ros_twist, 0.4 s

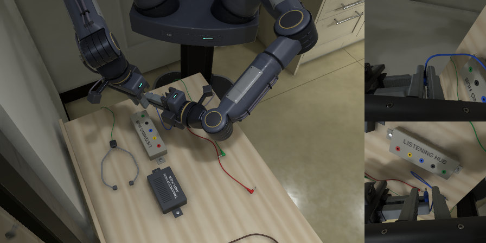R 542 -97 937, -12 29 -95, -44 -87 -21, 20. L 522 -77 931, -44 -88 -21, 5 21 -98, 5. Camera 1097 97 1667, -57 -8 -82, -14 99 0

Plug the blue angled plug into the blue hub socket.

right_twist: {linear: {x: 0.000, y: 0.000, z: -0.001}, angular: {x: 0.00, y: 0.00, z: 0.00}}
right_gripper: {position: 0.000}
left_twist: {linear: {x: 0.000, y: 0.000, z: 0.000}, angular: {x: 0.00, y: 0.00, z: 0.00}}
left_gripper: {position: 0.000}
